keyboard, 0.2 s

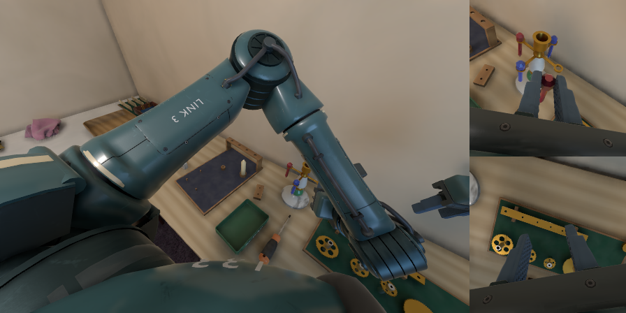R 456 337 189, 6 97 25, 98 0 -22, 44. L 239 340 253, 19 50 85, 98 0 -22, 17. Base. Head 32 42. Camera 577, 0 67 74, 100 0 0

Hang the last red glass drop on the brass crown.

L> d5 w10 x17
